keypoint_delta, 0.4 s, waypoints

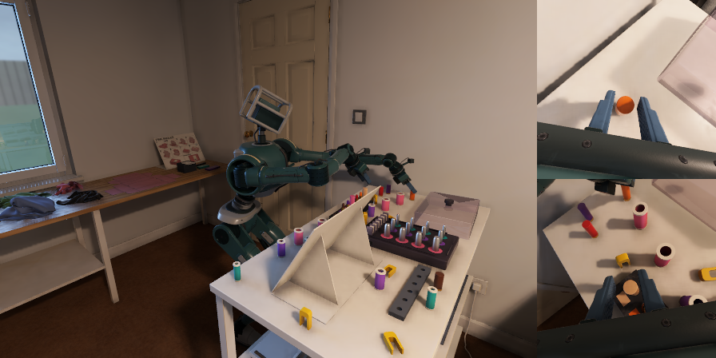R 472 457 1406, 59 77 24, 37 1 -93, 33. L 754 544 1483, 63 77 -10, -17 2 -98, 33. Base. Camera 603, -1 30 96, 100 3 0

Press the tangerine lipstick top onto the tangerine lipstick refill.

R500500500500500500500500500 L501515501498500499498501499
